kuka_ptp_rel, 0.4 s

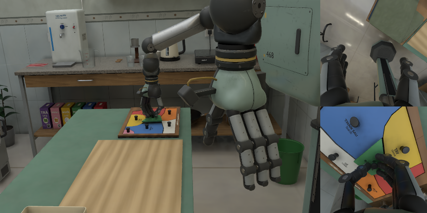R joints 83 93 -106 85 -67 3 131, 338 -654 46, 1 1 -100, 67 -74 0, 12, tips 0 -15 144, 23 13 146, 0 15 147, -23 13 146. L joints 147 53 -132 126 -78 29 -108, 422 296 315, 0 0 -100, 14 -99 0, 126, tips 0 76 145, 23 -74 147, 0 -74 147, -23 -74 147. Torso joints 741. Base. Camera 650 735 570, -23 -92 -33, -97 26 -4

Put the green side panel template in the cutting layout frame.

R: PTP_REL {A1 -0.29, A2 -0.41, A3 -0.05, A4 -1.10, A5 0.29, A6 0.43, A7 -0.59}
R: GRIP(0.0)
